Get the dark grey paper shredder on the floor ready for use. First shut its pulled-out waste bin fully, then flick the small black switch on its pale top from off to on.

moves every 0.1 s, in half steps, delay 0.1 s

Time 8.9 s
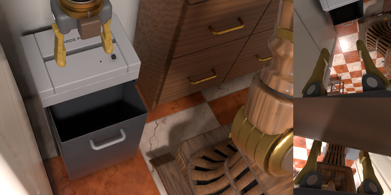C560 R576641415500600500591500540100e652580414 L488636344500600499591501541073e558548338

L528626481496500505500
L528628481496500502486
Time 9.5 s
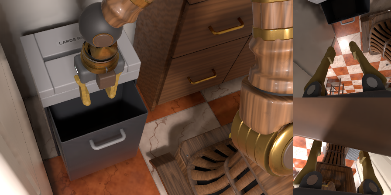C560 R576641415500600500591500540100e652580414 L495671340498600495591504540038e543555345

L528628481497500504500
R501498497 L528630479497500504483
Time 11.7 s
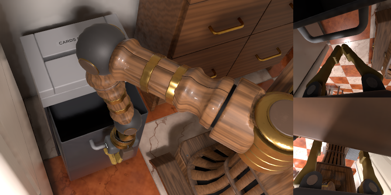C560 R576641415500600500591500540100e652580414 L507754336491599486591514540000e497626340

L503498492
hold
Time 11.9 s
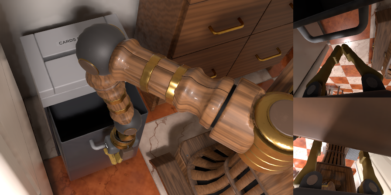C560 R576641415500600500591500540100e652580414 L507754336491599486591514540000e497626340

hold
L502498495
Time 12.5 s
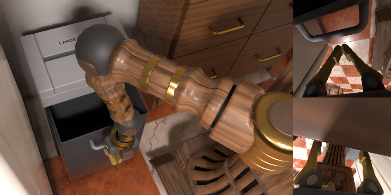C560 R576641415500600500591500540100e652580414 L508754335491599486591514540000e497626340

L476498550503502501500
L472498559506502504500e543498559
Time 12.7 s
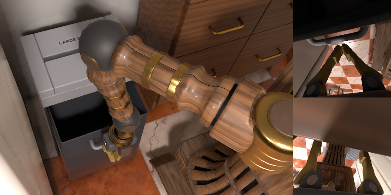C560 R576641415500600500591500540100e652580414 L506754339491599486591514540000e498625342

L465500576516500505500e522502529
L459502591525500510500
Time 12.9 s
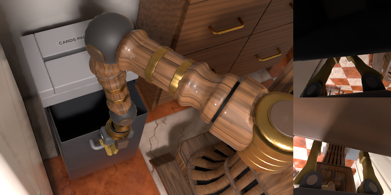C560 R576641415500600500591500540100e652580414 L503754344490599488591514539000e500624345

L453502602531500513500
L453502602532500515500
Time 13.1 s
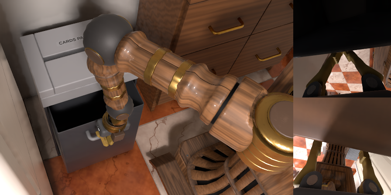C560 R576641415500600500591500540100e652580414 L498755355486599499590513541000e499625343

L459502591527500513500
L467500575522500511500
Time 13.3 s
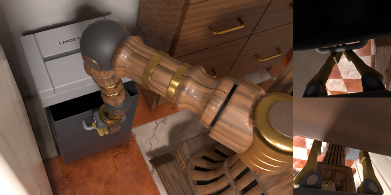C560 R576640415500600500591500540100e652580414 L495755363482598507590513542000e498627342

L475500556514500506500
L482498540
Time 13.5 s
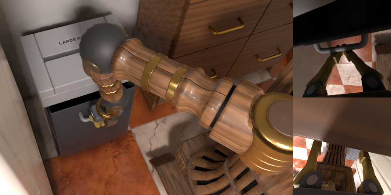C560 R576640415500600500591500540100e652580414 L493755368480597511589514543000e498627342

L491498522
hold
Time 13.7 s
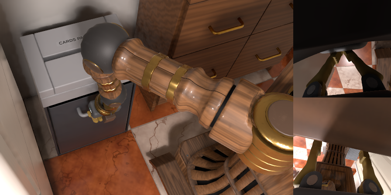C560 R576640415500600500591500540100e652580414 L491755372480597513589513543000e499628343

hold
hold
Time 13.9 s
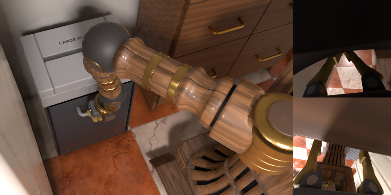C560 R576640415500600500591500540100e652580414 L491755372480597513589513543000e499628343

L506496486
L515490468
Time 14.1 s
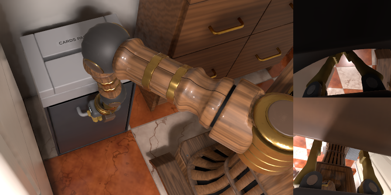C560 R576640415500600500591500540100e652580414 L491755372479597513589513543000e499628343

L524464450500502500500e475482464
L531436442504502500500e463460445
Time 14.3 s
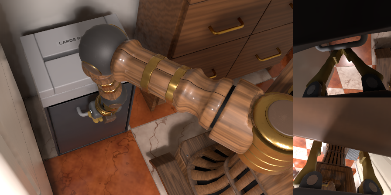C560 R576641415500600500591500540100e652580414 L492754369479597513589513543000e498628341

L527402461509502500500e466430446
L523382484511502499500e479410459
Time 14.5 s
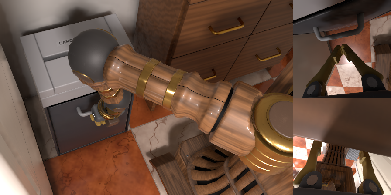C560 R576641415500600500591500540100e652580414 L494749365479597515590513543000e494625335

L516368501510502497500e490396467
L513364507510502497500
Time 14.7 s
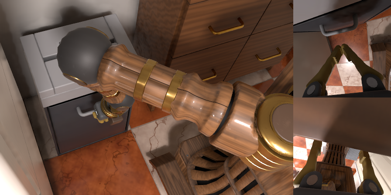C560 R576640415500600500591500540100e652580414 L497735365480596519590510542000e490613327

L512362510512500496500
L511362512513500498500
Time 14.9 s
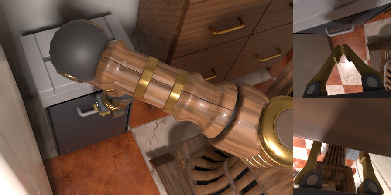C560 R576641415500600500591500540100e652580414 L497727366481596522590509542000e490608325

L507366523513502498500e526392485
L502372539513502498500e537394501
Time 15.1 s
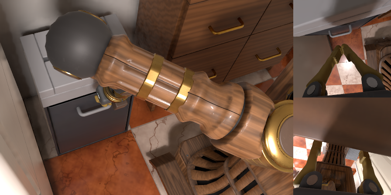C560 R576641415500600500591500540100e652580414 L498715367481595526590506543000e490599320

L494390568515502499500e541414528
L486414592516502501500e542440552
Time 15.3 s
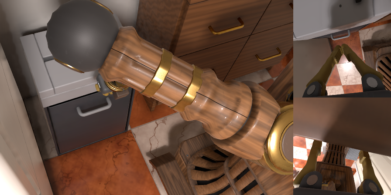C560 R576640415500600500591500540100e652580414 L498702372482593531591503542000e494586317

L481446608517502503500e538472575
L480470611517502503500e534498584
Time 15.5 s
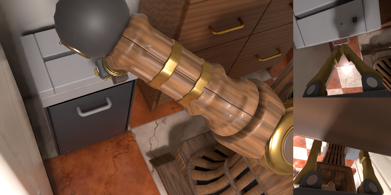C560 R576641415500600500591500540100e652580414 L496697382482592535591502541000e496582320

L482488592e527512580
L487496567509502500500e520518566
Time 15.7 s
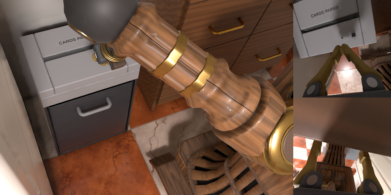C560 R576641415500600500591500540100e652580414 L495696389482590539591501541000e497582323

L492500538e514516549
Le510514537
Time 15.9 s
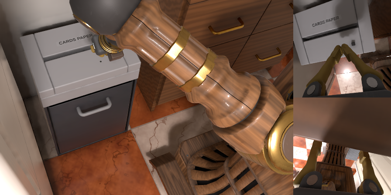C560 R576641415500600500591500540100e652580414 L494696395482590540591500541000e499582327

L498500501503500501500
hold
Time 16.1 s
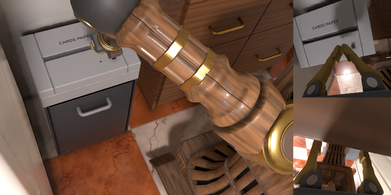C560 R576640415500600500591500540100e652580414 L494696396482589541592500540000e499583328

L502500495
hold
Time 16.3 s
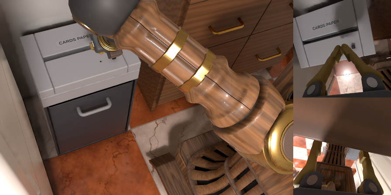C560 R576641415500600500591500540100e652580414 L493696396482589542591500540000e498584327

hold
L500516496
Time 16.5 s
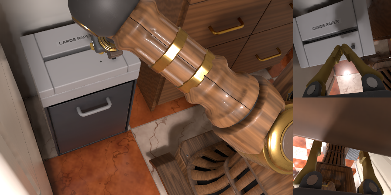C560 R576641415500600500591500540100e652580414 L494696396482589542591500540000e498584327

L499532498
L498550501498498501500
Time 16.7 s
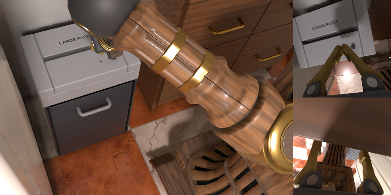C560 R576640415500600500591500540100e652580414 L494697396482589542591500540000e498584327

L499556503
L507546505
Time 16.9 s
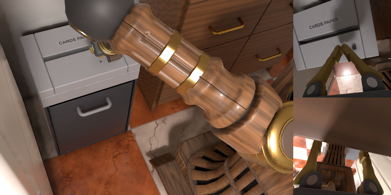C560 R576641415500600500591500540100e652580414 L493701397482589541591500541000e497588329

L516530505
L524514508
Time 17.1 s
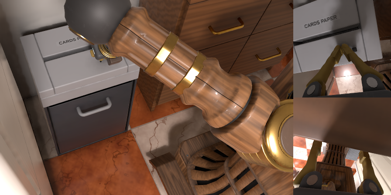C560 R576641415500600500591500540100e652580414 L494706397481589541591500541000e496592331

L529504508
L529500508
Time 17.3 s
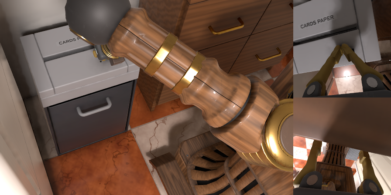C560 R576640415500600500591500540100e652580414 L496707398481589541591500541000e496594332

L528500506
L520500503
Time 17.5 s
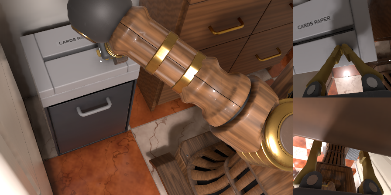C560 R576641415500600500591500540100e652580414 L498707399481589541591500541000e497594333

hold
hold
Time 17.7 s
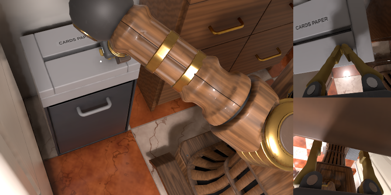C560 R576641415500600500591500540100e652580414 L499707400481589541591501541000e497594334

hold
L499484494
L494468488500500500520
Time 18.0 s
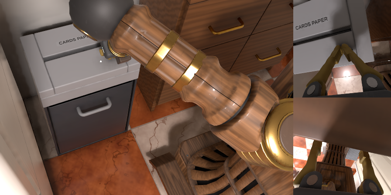C560 R576641415500600500591500540100e652580414 L499707400481589541591501541000e497594334

L490440476
L490420463500500500540
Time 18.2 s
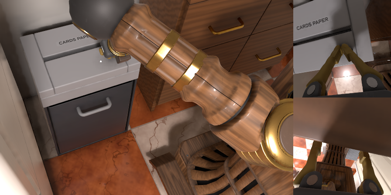C560 R576641415500600500591500540100e652580414 L499705400481589541591500541003e497592334

L495404451500500500539e522420464
L502398443500500500540e532410461
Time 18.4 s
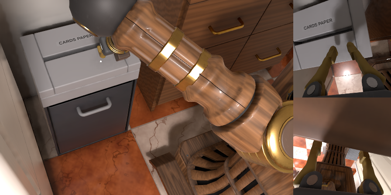C560 R576641415500600500591500540100e652580414 L498697396481589541591500541048e499583327

L507400443500500500531e542410463
L506408445500500500529e553412475
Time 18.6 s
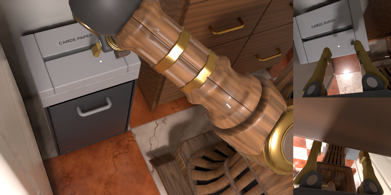C560 R576641415500600500591500540100e652580414 L498690393481589542591500541071e499579324

L506428454e552428492
L503448467498498501500e546448506
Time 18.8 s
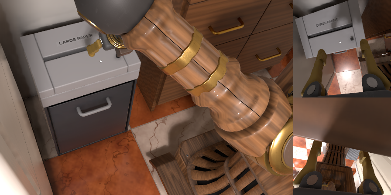C560 R576641415500600500591500540100e652580414 L499680388482589542591500540100e504568317

L503470479
hold
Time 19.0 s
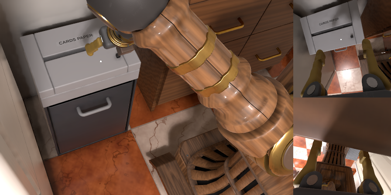C560 R576640415500600500591500540100e652580414 L499677386481589542591500541100e505566315

hold
hold
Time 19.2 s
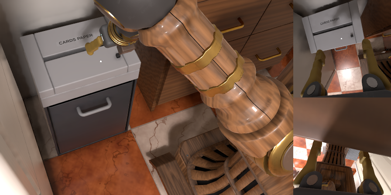C560 R576641415500600500591500540100e652580414 L499675385481589542591500541100e507564315

hold
hold
hold
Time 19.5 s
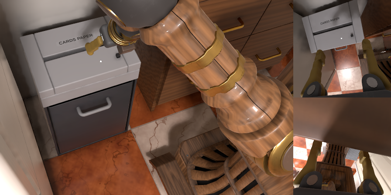C560 R576641415500600500591500540100e652580414 L499675385481589541591500541100e507564315

L500502496
hold
hold
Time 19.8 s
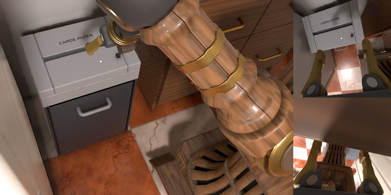C560 R576641415500600500591500540100e652580414 L499675385481589541591500541100e507564315

hold
hold
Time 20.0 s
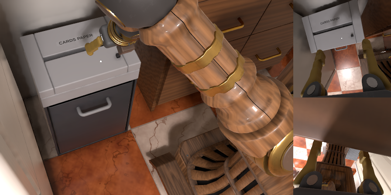C560 R576641415500600500591500540100e652580414 L499676385481589541591500541100e507564315

hold
hold
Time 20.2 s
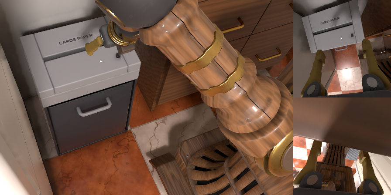C560 R576641415500600500591500540100e652580414 L499676385481589541591500541100e507564315

hold
hold
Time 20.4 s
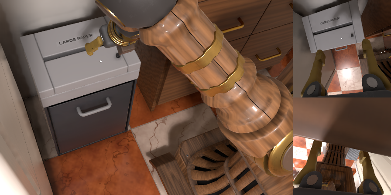C560 R576641415500600500591500540100e652580414 L499676385481589541591500541100e507564315

hold
hold
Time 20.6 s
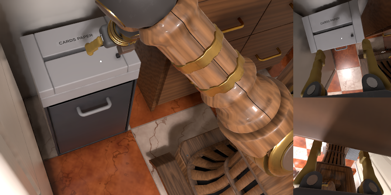C560 R576641415500600500591500540100e652580414 L499676385481589541591500541100e507564315

done
